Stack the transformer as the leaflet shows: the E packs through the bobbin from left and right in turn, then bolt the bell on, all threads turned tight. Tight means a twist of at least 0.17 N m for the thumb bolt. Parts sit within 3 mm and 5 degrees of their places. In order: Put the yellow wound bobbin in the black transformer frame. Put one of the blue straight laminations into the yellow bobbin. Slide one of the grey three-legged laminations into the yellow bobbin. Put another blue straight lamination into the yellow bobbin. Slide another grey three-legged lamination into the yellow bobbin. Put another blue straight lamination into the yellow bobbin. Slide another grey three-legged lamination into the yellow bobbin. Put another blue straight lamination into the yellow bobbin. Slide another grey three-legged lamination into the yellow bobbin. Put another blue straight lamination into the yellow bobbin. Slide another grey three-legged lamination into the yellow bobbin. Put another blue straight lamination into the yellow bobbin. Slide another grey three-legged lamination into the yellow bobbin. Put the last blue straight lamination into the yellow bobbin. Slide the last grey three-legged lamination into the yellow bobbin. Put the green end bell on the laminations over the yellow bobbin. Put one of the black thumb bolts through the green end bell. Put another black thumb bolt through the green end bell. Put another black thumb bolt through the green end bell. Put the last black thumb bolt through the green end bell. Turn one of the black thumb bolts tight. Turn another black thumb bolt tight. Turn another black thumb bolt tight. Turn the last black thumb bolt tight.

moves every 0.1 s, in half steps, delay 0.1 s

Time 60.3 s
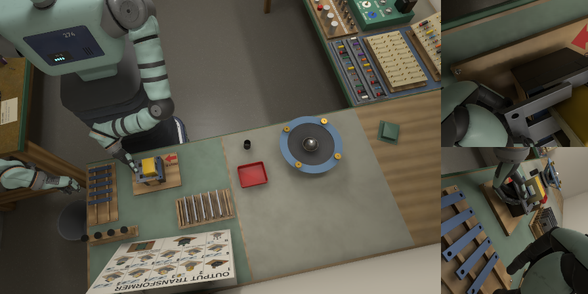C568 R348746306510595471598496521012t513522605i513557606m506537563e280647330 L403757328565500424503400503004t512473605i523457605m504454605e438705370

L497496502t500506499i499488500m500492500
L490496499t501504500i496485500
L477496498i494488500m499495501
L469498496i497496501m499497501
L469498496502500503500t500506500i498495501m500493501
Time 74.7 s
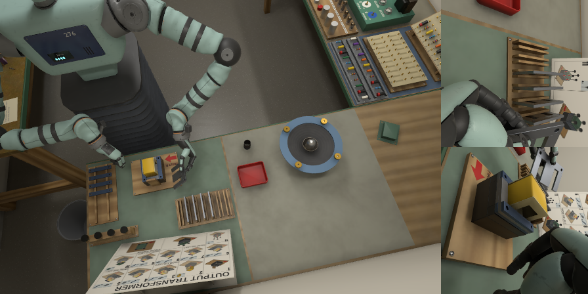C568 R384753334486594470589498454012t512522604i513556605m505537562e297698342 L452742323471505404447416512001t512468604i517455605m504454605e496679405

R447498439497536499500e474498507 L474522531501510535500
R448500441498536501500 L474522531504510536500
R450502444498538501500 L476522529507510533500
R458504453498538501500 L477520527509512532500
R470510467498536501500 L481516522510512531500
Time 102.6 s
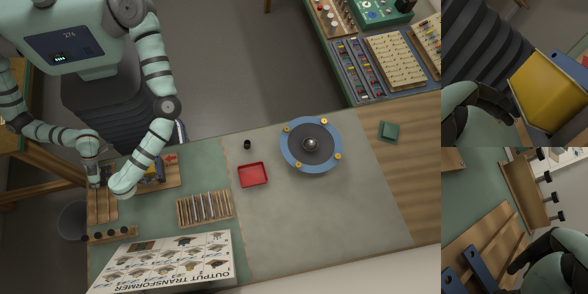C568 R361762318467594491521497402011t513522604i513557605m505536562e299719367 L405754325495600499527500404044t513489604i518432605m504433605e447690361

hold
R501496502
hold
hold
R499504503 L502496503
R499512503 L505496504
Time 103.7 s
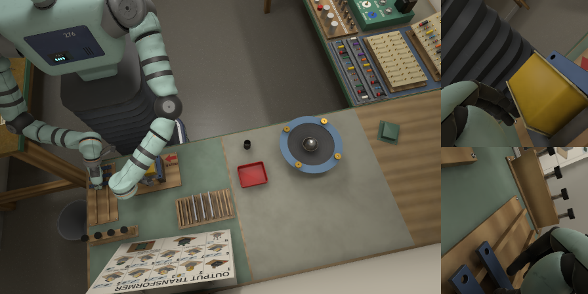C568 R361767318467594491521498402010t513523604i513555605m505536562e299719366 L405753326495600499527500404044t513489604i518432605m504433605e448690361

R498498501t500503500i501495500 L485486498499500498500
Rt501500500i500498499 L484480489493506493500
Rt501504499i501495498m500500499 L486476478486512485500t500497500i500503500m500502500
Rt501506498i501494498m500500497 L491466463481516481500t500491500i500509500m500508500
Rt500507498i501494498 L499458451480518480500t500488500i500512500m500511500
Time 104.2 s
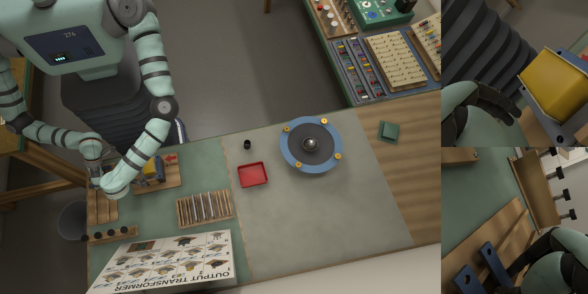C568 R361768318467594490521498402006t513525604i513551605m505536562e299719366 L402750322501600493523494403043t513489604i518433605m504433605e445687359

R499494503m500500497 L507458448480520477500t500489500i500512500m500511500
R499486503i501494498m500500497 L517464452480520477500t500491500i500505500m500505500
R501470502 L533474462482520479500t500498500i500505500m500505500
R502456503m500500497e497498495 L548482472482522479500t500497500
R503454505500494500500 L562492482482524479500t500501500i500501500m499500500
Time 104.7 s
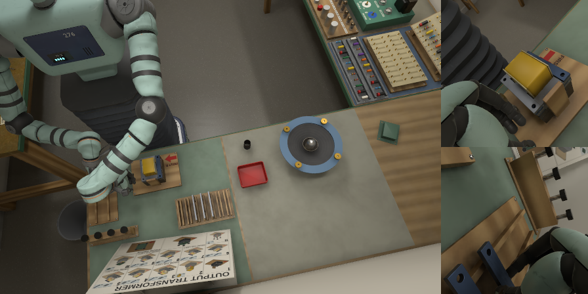C568 R361765318467594490521498402005t513526604i513551605m505536557e299719367 L407741308518595474501473404017t513475604i518446605m504445605e439678353

R507460507500486500500 L573500489483524477500t500495499i499503499m500501500
R518470517500476500500 L578502493486524478500t499500500i500501500m499500500
R523478525500468500500m500501499 L579504494487526480500t500497499i500503499m500502499
R528480532500464500500 L579504494489526479500t500495499i500504499m500502499
R531478534501464502500 L578504493489526479500t500501500i500499500m501500500
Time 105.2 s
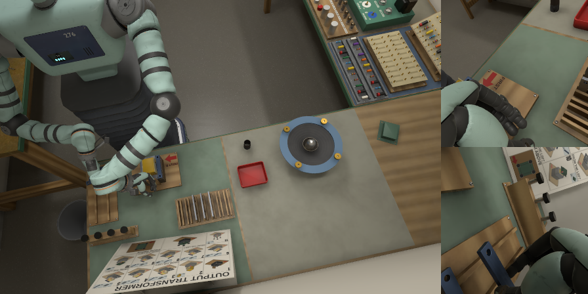C568 R364756321469594485538498408005t513526604i513551605m505537555e295717364 L427740303527585454471462412013t513474604i518449605m503447605e451679356

R531476534501464502500e497482476 L578506493489526479500t500498500i500501500m500501500
R533476533500464500500e497480473 L581506493490526478500t500497499i500501500
R533478533500466500500e500482474 L581504493493528478500
R533478533500466500500 L581504493493528478500t500502501i500497501m500500501
R531478534500464500500 L581504493493528478500
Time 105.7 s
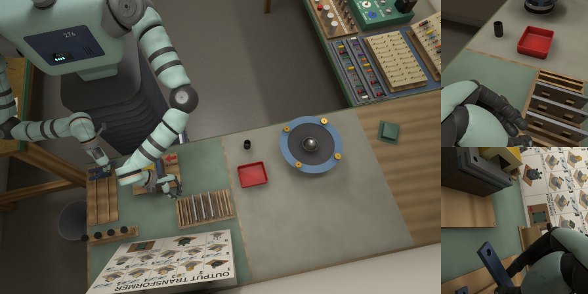C568 R374750330475594475568498426005t513526604i513551605m505537554e294713358 L450742300530574440442463427006t513469603i518452604m503449604e464680363

R531478534503464501500 L578504493495528477500
R533480529503464501500 L574506493496528479500
R534486523500464500500 L565506494497528481500t500501500
R536492520500464500500 L552508496499528479500
R539496516500466500500e518470465 L538510497500530478500
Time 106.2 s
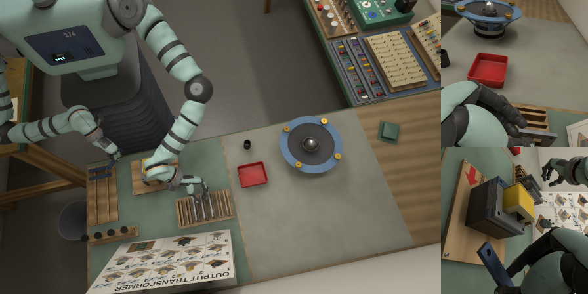C568 R382746337484594469587499451005t513526604i513551605m505537554e296708351 L469744297526566430420474445012t513473604i518448605m503448605e474680370

R538500511502466499500 L523512499500530478500
R540502510503464501500 L511514502500528478500
R539504509501464502500 L502514503502526480500
R539504509502464499500t502507498 L499510503503524482500
R538504507502464499500 L499506503501516487500
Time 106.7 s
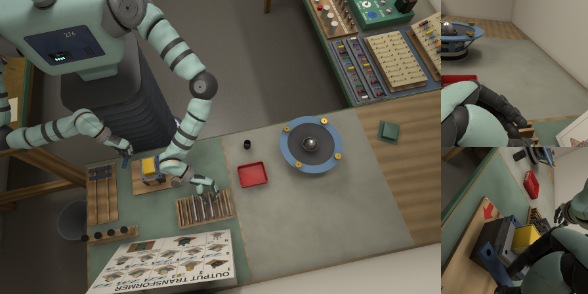C568 R395747341495594465599500487005t513526604i513551605m505537554e303700342 L477749296518562424404494472012t513473604i518448605m503448605e477680373

R535504506500464500500 L499502503500508496500
R525502506500468500500
R514498503502474499500
R504498502502486499500 L497496502
hold
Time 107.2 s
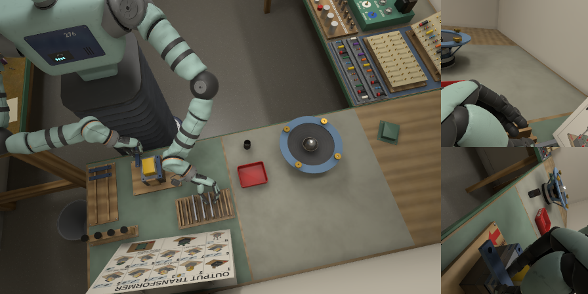C568 R404748342506594466598500518005t514527604i513551605m505537554e309692336 L477750296515561423402499480012t513473604i518448605m503448605e478680374

hold
R497496502500500500500t500506499
hold
hold
L496496500
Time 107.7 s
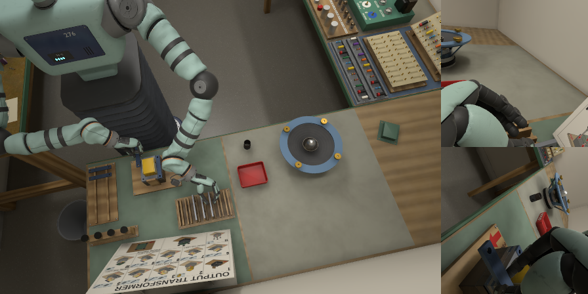C568 R404748342507594466598500520005t514526604i513551605m505537554e309691335 L477750296515561423402499480012t513473604i518448605m503448605e478680374

R497498502
hold
hold
hold
R502500499t500510496i501490497 L498504501
R507502493499498498500t500513495i502488496m500500499 L498512501
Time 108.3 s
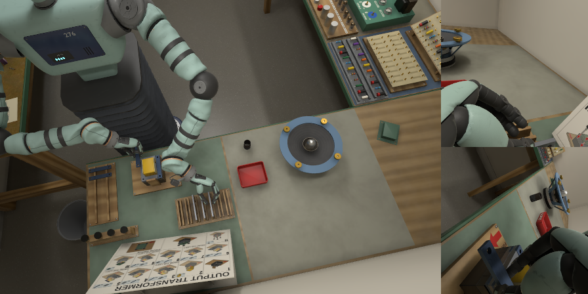C568 R404749342507594466598500520005t514526605i513551605m505537554e308692336 L477750296515561423402499480012t513473604i518448605m503448605e477680374

R512504490i502487496 L498520501
R513508487497498499500t500509497i501490497 L499526503t500498500i500503500m500503500
R508506490t500503500i500497499 L499524503t500496500i500505500m500505500
R503500498t501499501i500501500m500500501 L499518503i500506500m500506500
Rt501499500i500502500 L497508502t500496501i500506500m500506500
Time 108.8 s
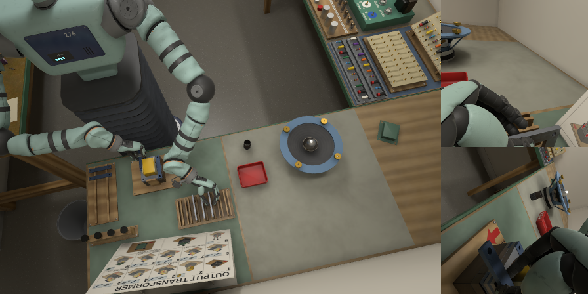C568 R407751339508593465598500521005t513527604i513551605m505537553e311691335 L477757296515561423402499480008t513472604i518451606m503451606e474684373

Rt501499500i500503500 Lt500496500i500506499m500506499
Rt500498499i500503500 Lt500498499i500502499m500501499
Ri500503500 Lt501492497i499505498m500502498
R496498509i500503500 Lt501487495i499507497m500504498
R496496519 Lt501487495i499508497m500504498
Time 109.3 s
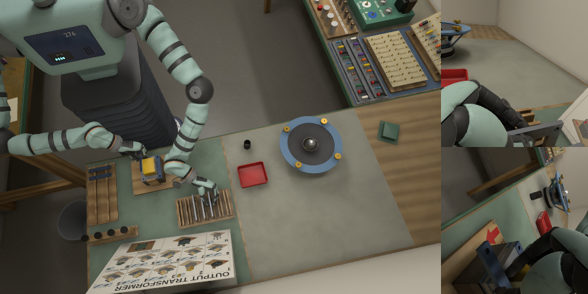C568 R407751339508593465598500521009t513524604i513553605m505537554e311691335 L477758296515561423402499480002t513470605i518455605m503454605e473685373

R490496537i500502500 Lt501487495i499509496m501506497
R485496555m500500501 L498494501
R481498555m500499504 L498486501
R476500544t500499501m500499506 L498474501m500505498
R472504523m500500503 L498456501
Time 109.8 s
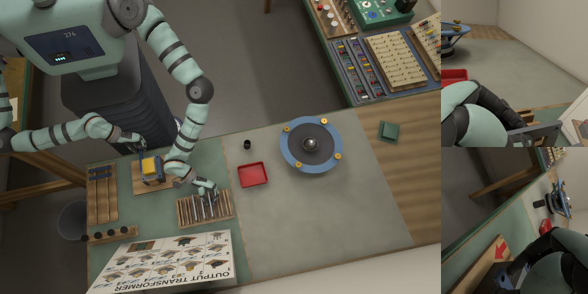C568 R404751349508593465598500521011t513523604i513556605m505537556e309697339 L477757296515561423402499480001t513469604i517456605m504455605e474685373

R473506506m500500502 L497442502
R484504494m500500502 L498432504
R496500486 L498428501
R504496476m500500502 L498442501
R506496468m500500502 L498462501
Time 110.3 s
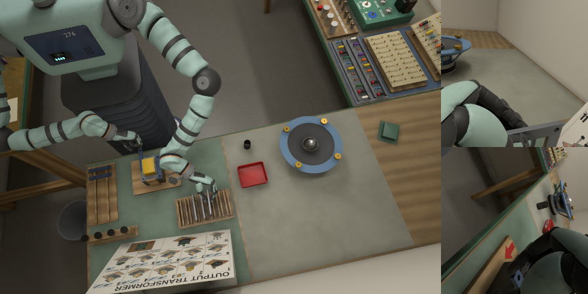C568 R400752351508593465598500521012t513522605i513556605m506536560e305697340 L477744296515561423402499480001t512469604i517456605m504455605e481676375

R506496468 L500480500
R504496473e508478483
R503496482e506484487
R501498490
L498494504
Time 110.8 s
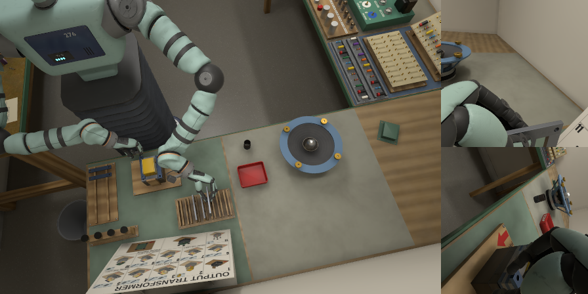C568 R402752343508593465598500521011t513522605i513556605m506536562e306693336 L477738296515561423402499480001t512469604i517455605m504455605e482673375

R498496501
hold
hold
R497498499 L493498507491500508500
R498498497 L488498515483500518500
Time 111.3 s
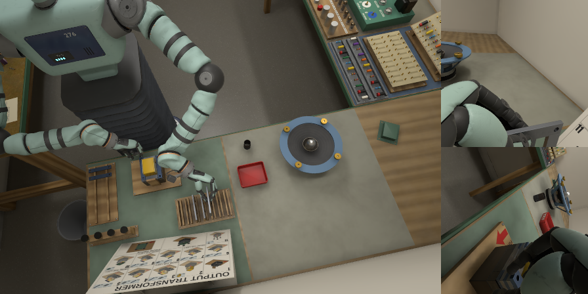C568 R402752342508593465598500521011t513522605i513556605m506536562e306693336 L477738296515561423402499480001t512469604i517455605m504455605e482673375

L483498525479502523500
R500496500 L475500532477502527500
Rt499500500 L471502537478502528500
L469502537478504528500
R493498504500510500500i499501501 L469502537479504530500
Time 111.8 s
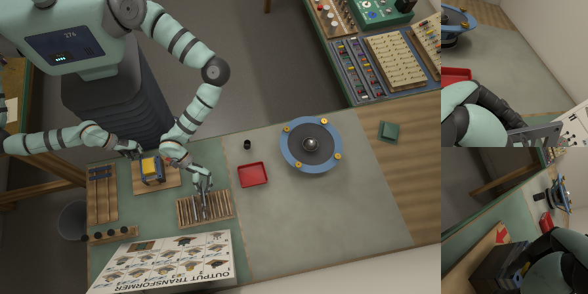C568 R402752341508593465598500521011t513522605i513556605m506536562e307692336 L471738302502547412405474484001t512469604i517456605m504455606e488674383

R491496508500524500500 L470502535480502532500
R486494516501532497500 L469502537480504532500
R480494520499536498500i500499500 L469502537482506531500
R475494521499536498500 L469502537485506533500
R472496516499538498500 L470502535487506535500
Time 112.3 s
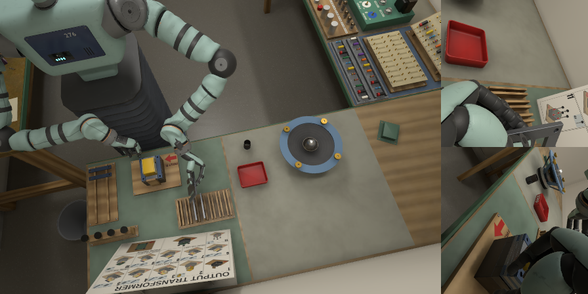C568 R400751343502594465600499503012t512522605i512557606m506536562e304701343 L463739311488530405415447494001t512469604i517456605m504455606e492677392

R464498504500538500500 L470502535487506535500
R458498494500536500500 L469502534488506534500
R448502481498536501500 L471504533491506534500
R440504472497538499500e463514528 L473508532494508535500
R436504467499538498500e461508525 L474510531495510534500
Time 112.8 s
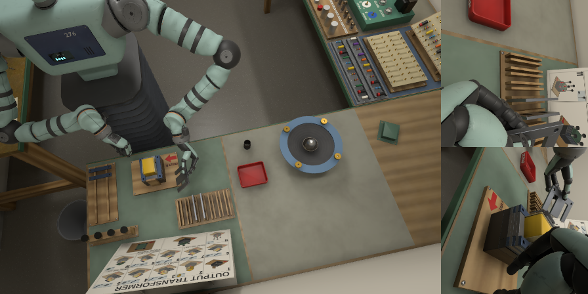C568 R388751343488594467593499464012t512522605i513557606m506536562e298711354 L454741321475511404440420506001t512469604i517456605m504455606e496678402

R434502464500536500500e461506525 L476512529497510535500i500508497m500506497
R434504464500536500500e464506525 L477514527499510536500
R437504464498538501500e468506525 L477516527503510534500
R438506466498538501500e476508525 L478516528505510535500
R445508469500536500500 L479514527508512535500
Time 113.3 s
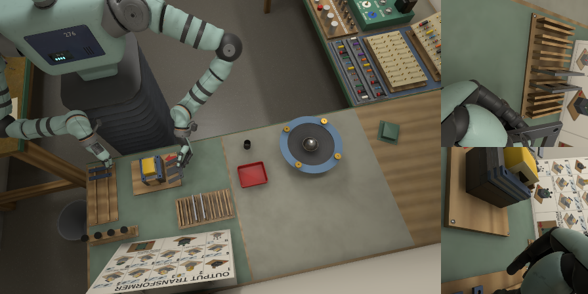C568 R372753334479594472577498436012t512522605i513557606m506536562e288712361 L448744328466500406468406512001t512468604i517455605m503455606e497679409

R456510476500536500500 L478514526510512534500
R468512483497538499500 L480512525512512530500
R481516489497538499500 L486508519514512529500
R492518495500536500500 L490504514514512526500
R497520499500536500500e542526528 L495500508510508515500
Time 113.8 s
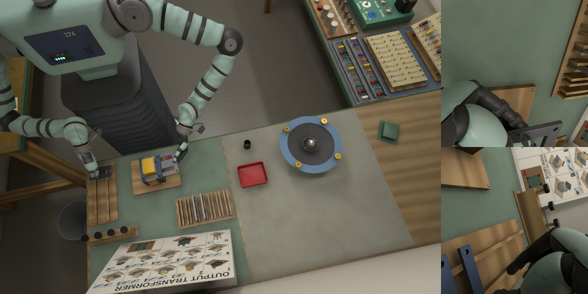C568 R359756327471594481549497413012t512522605i513557606m506536562e288717369 L443749335457497410501400504001t512468604i517455605m503455606e498680416

R500518500498534501500
R500512500498524501500
R498506501499514498500
hold
hold
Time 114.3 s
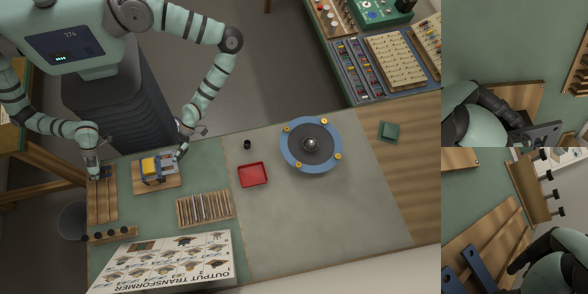C568 R359762327467594490522498402012t512522605i513557606m506536562e297723376 L442750336453497412510401497001t512468604i517455605m503455606e498680417

L497496502
hold
L497496502
L493500500499500498500
L486504497498500497500
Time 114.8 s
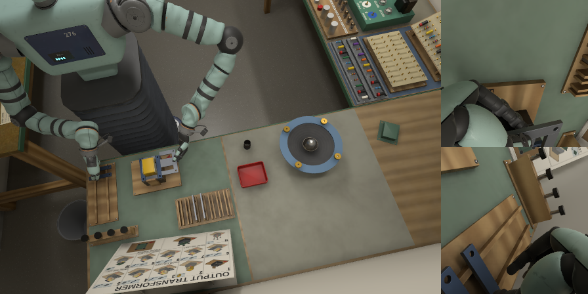C568 R359762327467594491520497402012t512522605i513557606m506536562e297723376 L442750336453497412510401498001t512468604i517455605m503455606e498680417

L478506495497498495500
L475508494497498492500
L475504497
L476498496499500498500
L476498496
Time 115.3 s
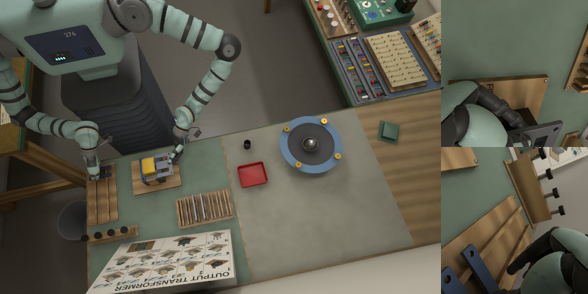C568 R359762327467594490521497402012t512522605i513557606m506536562e297723376 L437752335454498411506400499001t512468604i517455605m503455606e496683412

L477498498
L478498500
L480498498
hold
hold
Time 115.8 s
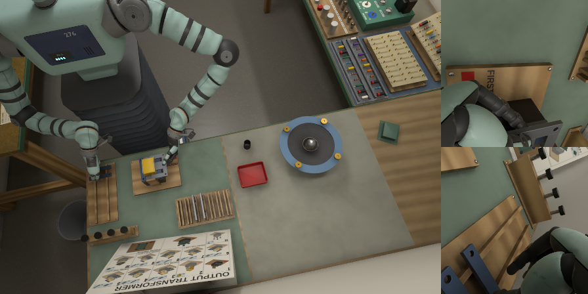C568 R359762327467594490521497402012t512522605i513557606m506536562e297723376 L431753334454498411506400500001t512468604i517455605m503455606e495685409

hold
Lt501493498i500504499m500503499
Lt500501500i500501500m500501500
Li500499500m500499500
Lt500501500i500498500m500498500
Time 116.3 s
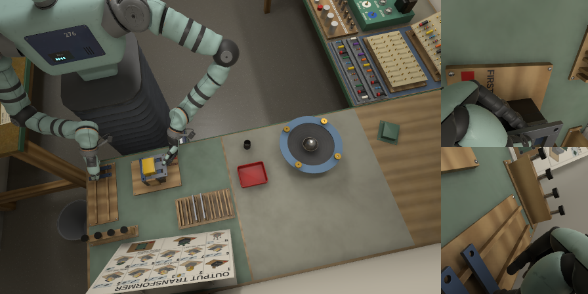C568 R359762327467594490521497402012t512522605i513557606m506536562e297723376 L431753334454498411506400500003t512470604i517455606m503454606e495685408

Lt500501500i500497500m500497500
Lt500503500i500497500m500497500
L504498502t501507500i500491499m500490499
L510498505t501505500i500492500m501489499
L523496507m501494500
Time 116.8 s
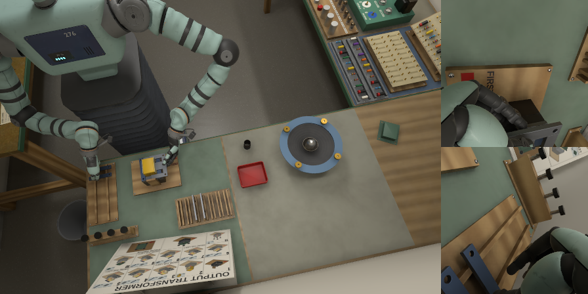C568 R359762327467594490521497402012t512522605i513557606m506536562e297723376 L432753334454498411506400500014t512474604i517448605m503447605e495685409

L533496507t500502500i501498500
L530496507502502503500t500507500i501494500m500496500
L523496507505506508500t500512500i500489500m500490500
L514496503511512517500t500511500i500489500m500490500
L510496501518518521500
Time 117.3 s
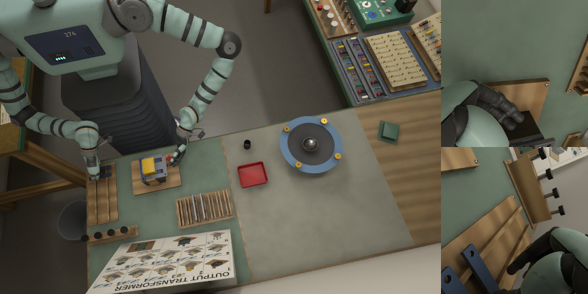C568 R359762327467594490521497402012t512522605i513557606m506536562e297723376 L439753335451498413511401496034t513484604i518437606m504437605e497683414

L507496500523520521500
L508494497525520520500
L508494497527520516500e502490480
L508494497529520512500
L508494497530518507500
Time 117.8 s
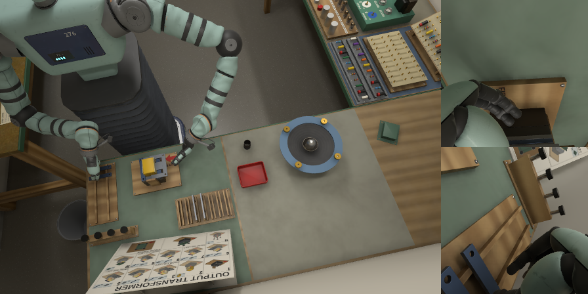C568 R359762327467594490521497402012t512522605i513557606m506536562e297723376 L442753335435507424525408470043t512488604i518433605m504432605e497681415

L506494498533516503500
L506492498533516500500
L506492498534514497500
L505492497536512494500
L505494497534512490500
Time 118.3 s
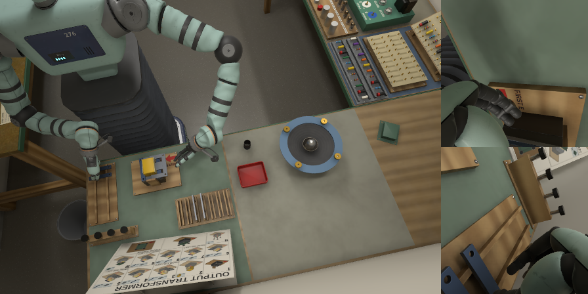C568 R359762327467594490521497402012t512522605i513557606m506536562e297723376 L444753335426526438521421442043t512488604i518433605m504432605e497675402

L505494497534510486500
L501492497533508484500
L496492498531504482500
L492494495532504480500
L491494496531502478500
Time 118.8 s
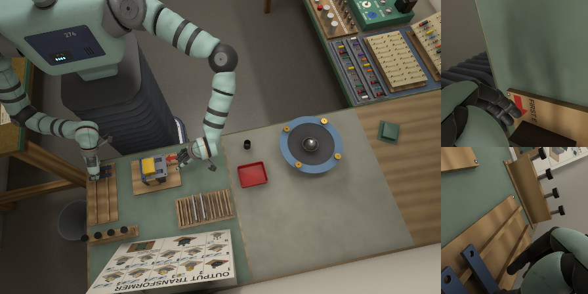C568 R359762327467594490521497402012t512522605i513557606m506536562e297723376 L445753334428555459506445417043t512488604i518433605m504432605e493668389

L488492496528500477500
L486492497527498476500
L486494497527498471500
L486494497525496472500
L486494497522494472500
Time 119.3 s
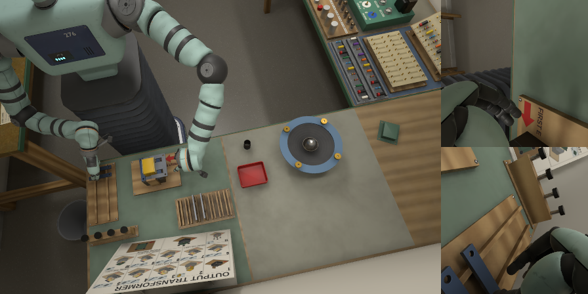C568 R359762327467594490521497402012t512522605i513557606m506536562e297723376 L443752333442578475497467406043t512488604i518433605m504432605e485664375

R498498501 L487494499521494470500
L486494500521492470500
L485496498518490469500
L485496498518490469500
L487496499517488470500
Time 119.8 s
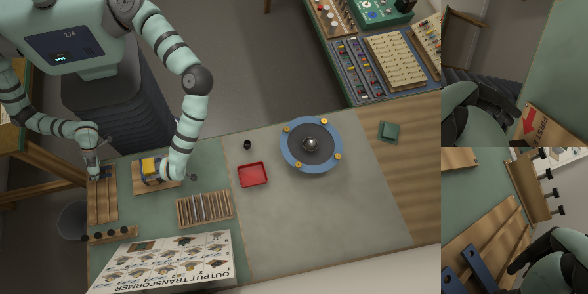C568 R359762327467594490521497402012t512522605i513557606m506536562e297723376 L441752333469594489498488401043t512488604i518433605m504432605e475661365

L487496499514488470500
L486496500511492476500
L485496498506494484500
L477498498
L469498496
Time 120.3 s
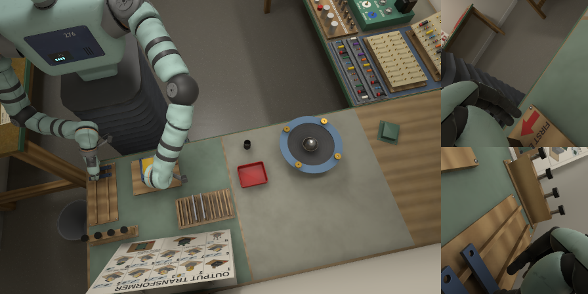C568 R359762327467594490521497402012t512522605i513557606m506536562e297723376 L438752332493600499506499400043t512488604i518433605m504432605e465662358

L469496496
L472496497
L480496498
L487496499
hold
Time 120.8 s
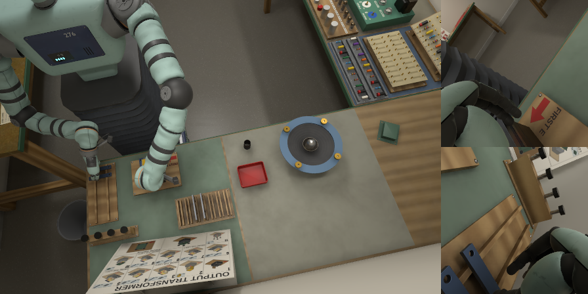C568 R359762327467594490521497402012t512522605i513557606m506536562e297723376 L431752331493600499506500400043t513488604i518433605m504432605e461663355

hold
hold
L499498503
hold
L499498503
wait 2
R499504503 L498498501
R499512503 L497498502
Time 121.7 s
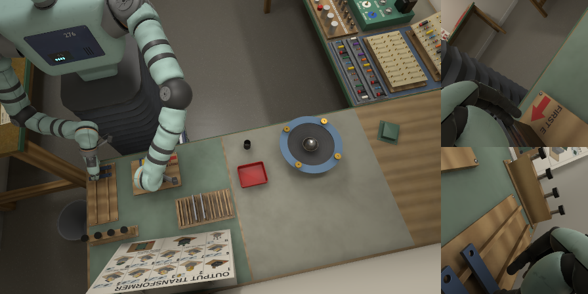C568 R359762327467594490521497402012t512522605i513557606m506536562e297723376 L430752331493600499506499400043t513488604i518433605m504432605e461663355

R498522501
R500524500t500503500i500495500
R500518500500498500500t500506500i500493500
R499508503i501493500
Rt500505500i501492500 L507492503
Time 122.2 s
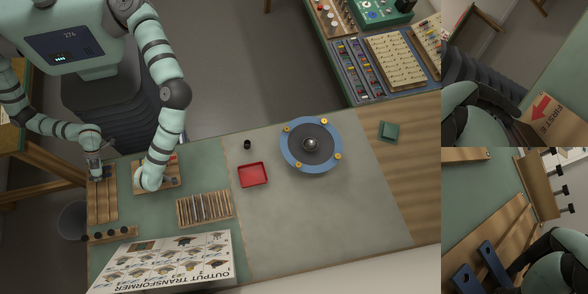C568 R359768326467594490521497402008t512524605i513553606m506536562e297723375 L430752331493600499506499400043t513488604i518433605m504432605e460663355

Rt501502499i501495498 L515488505499498503500
Rt501506498i501491497m500500498 L522486500498494511500
Rt501508497m500500497 L523488492496488519500t500496500i500503500m500503500
Rt501510497i501492497 L526492481492484524500t500491500i500508500m500509500
Rt501509498m500500497 L529494472489482528500t500488500i500512500m500512500
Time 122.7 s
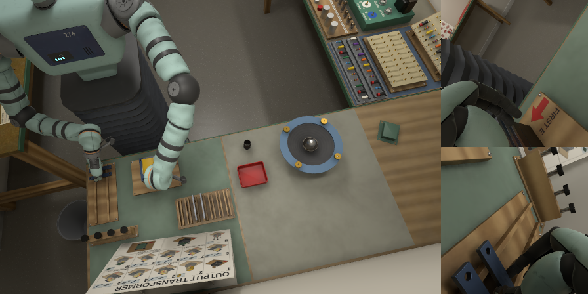C568 R359768327467594490521497402005t513526604i513550606m506536560e296723375 L435750329483598496513498401040t513487604i518434605m504434605e466662358

R500494500m500500497 L531492466489480528500t500489500i500512500m500512500
R498486501 L529492467488478526500t500499500i500502500m500501500
R498470501m500500497 L527494468488476526500t500495499i500504499m500502499
R499456503e501498497 L529494467489474524500t500498500i500503500m500503500
R503454505500494500500 L527494468488474522500t500497500
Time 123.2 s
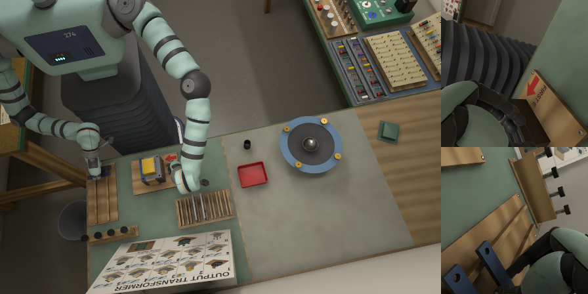C568 R359765327467594490521497402005t513526605i513550606m506536557e296723376 L442749320462591482532495405021t513477604i518444605m504444605e473667364

R510460505501484502500m500501498 L526492467487474520500t500501500i500499500m499500500
R524468508501474502500 L526492467489472519500t500496499i500503499m500502499
R537472514500468500500 L526494467487472517500t500499500i500501500m500501500
R546472516500466500500 L525494468486470516500t500499500i500502500m500501500
R551472520500464500500e512486464 L525494468488468515500t500496499i500503499m500502499
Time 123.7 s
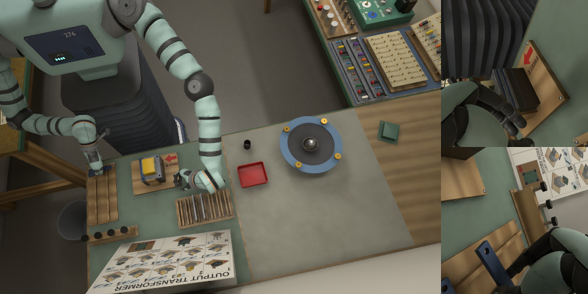C568 R366755329469594484542498409005t513526605i513550606m506538554e296721372 L450747308452578459559494420013t513473604i518448605m504448605e475673368

R553470521500464500500e515484460 L526494469490468514500t500495499i500504499
R552470519500464500500 L525492468490468514500
R551470517500464500500 L522492467489468512500m500501500
R551470517502464499500 L521494470489466509500t500504501i500496501m500499501
R552470519502464499500 L519494474491466508500i500496501
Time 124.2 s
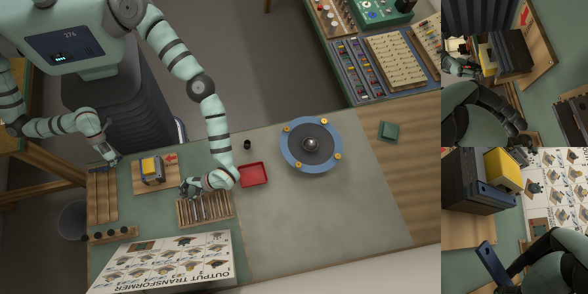C568 R380748333475593475568498427005t513526605i513550606m506538554e301717363 L457746299458568440579496439005t513469603i518452604m504450604e475679370

R552470519500464500500e526476459 L513498480493466507500
R552472519500464500500e528472458 L509500487494464506500
R552476519500464500500 L503502493494464506500
R552482519502464499500 L499504498495464503500
R553488521503464501500 L495506503497464502500
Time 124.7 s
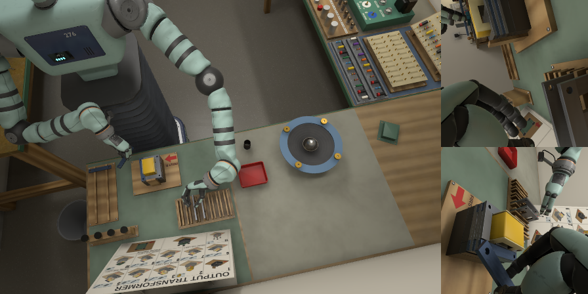C568 R397741338486593467591499458005t513526605i513550606m506538554e309711352 L461747293479561424596499473012t513473604i518448605m503449605e481682379

R556492521500464500500 L493506504497464502500
R556496521500464500500 L494506502498464501500
R555498519502464499500 L494506502500466500500
R555496519502464499500 L494506502502466499500
R551498517500464500500 L494506502502472499500
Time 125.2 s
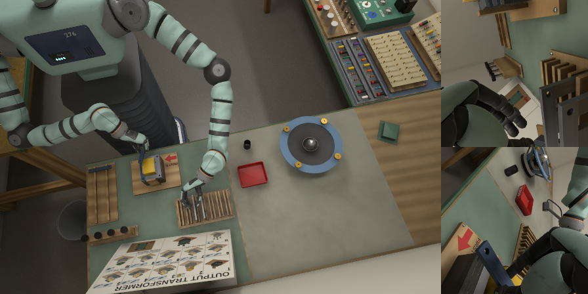C568 R414740343497594465600500492005t513526605i513550606m506538554e319704346 L461750293506561421600500507012t513473604i518448605m503449605e487684389

R546500516502466499500 L496502500502480499500
R534506512502470499500 L497500502500490500500
R520510509500476500500
R508514505500486500500 L497496502500500500500
R499516503
